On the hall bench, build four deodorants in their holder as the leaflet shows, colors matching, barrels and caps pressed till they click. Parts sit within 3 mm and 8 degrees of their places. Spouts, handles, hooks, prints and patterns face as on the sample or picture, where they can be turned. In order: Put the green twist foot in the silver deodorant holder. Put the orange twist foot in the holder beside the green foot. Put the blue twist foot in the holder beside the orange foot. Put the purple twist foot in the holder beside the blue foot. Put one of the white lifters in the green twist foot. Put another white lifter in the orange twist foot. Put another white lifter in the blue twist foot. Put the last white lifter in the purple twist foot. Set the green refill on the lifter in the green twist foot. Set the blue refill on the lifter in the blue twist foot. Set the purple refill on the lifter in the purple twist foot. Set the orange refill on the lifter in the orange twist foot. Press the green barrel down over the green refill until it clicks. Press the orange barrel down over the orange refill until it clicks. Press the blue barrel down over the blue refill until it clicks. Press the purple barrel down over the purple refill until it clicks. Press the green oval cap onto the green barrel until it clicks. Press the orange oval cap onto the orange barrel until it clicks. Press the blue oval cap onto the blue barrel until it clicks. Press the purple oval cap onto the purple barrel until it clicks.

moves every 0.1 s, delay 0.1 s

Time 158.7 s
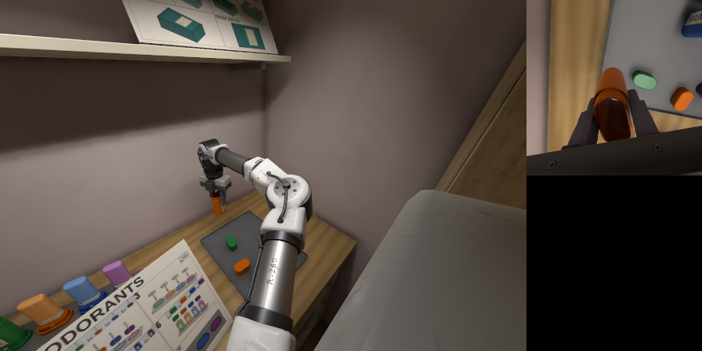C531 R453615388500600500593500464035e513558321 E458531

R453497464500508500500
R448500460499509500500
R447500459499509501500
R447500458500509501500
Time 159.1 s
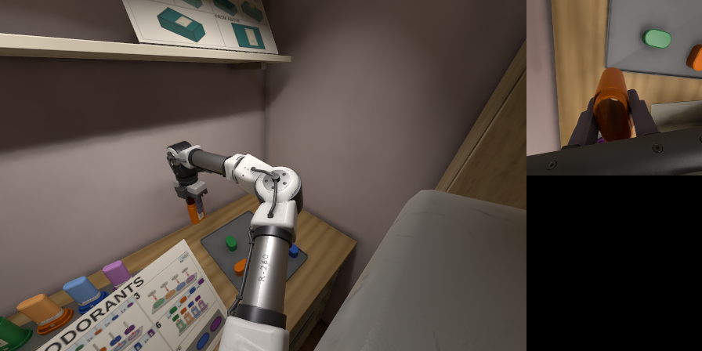C531 R433613373501600500588500453035e508553321 E458531

R448500459500510500500e474502505
R448500459500510500500e471509507
R448501459499510500500e467507506
R448500459499510501500
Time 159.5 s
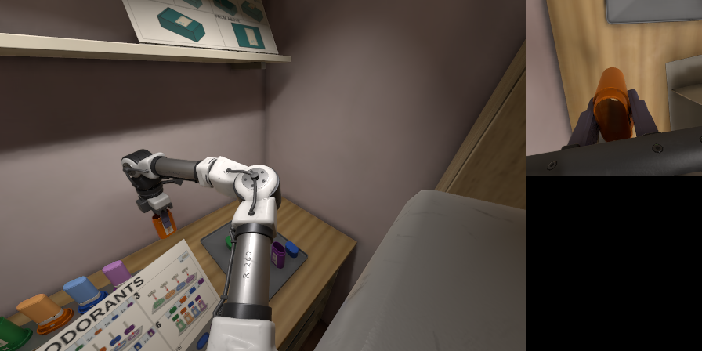C531 R411613355500600500581500441035e497553323 E458531

R448499458500510501500
R448500458500510500500
R447500459500509500500
R447500459500509500500
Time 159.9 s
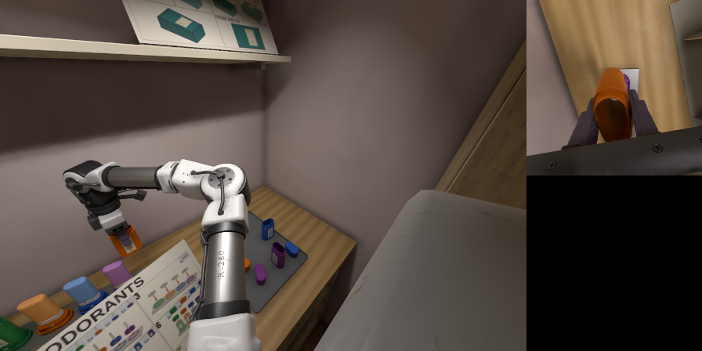C531 R390613338501600500572500430035e480552323 E458531

R448499459500508501500
R448500459500508501500
R448501459500507501500
R449502459500506500500
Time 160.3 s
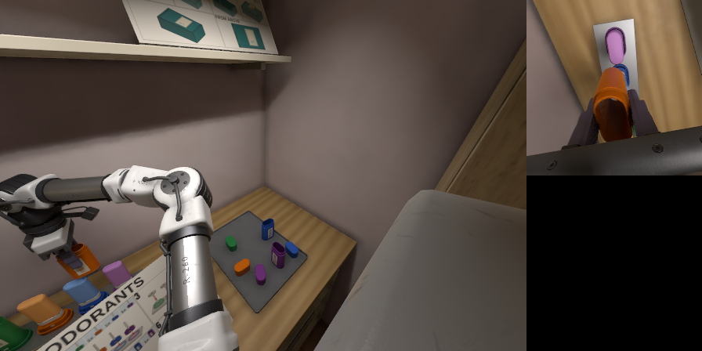C531 R368613321500600500563500422035e460552319 E458531

R452502461500505500500
R460501468500504500500
R472501478
R485501489
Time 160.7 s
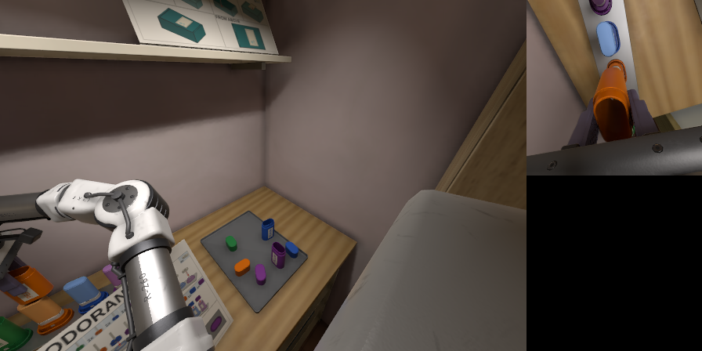C531 R349614307501600500557500418035e440554310 E458531

R495500497500500501500
hold
hold
R501503500
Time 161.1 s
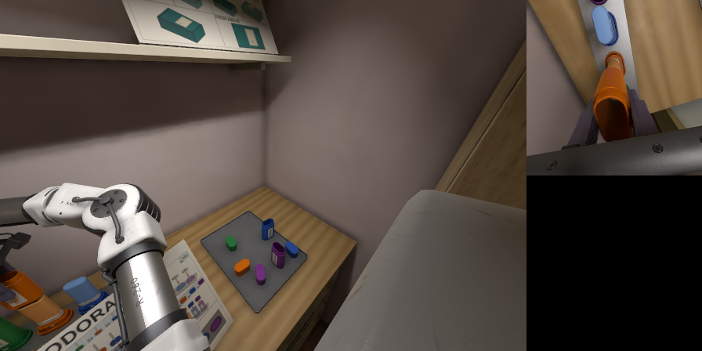C531 R347614305500600500557500418035e437555308 E458531

R501507500
R501510500
R501512500
R501523500
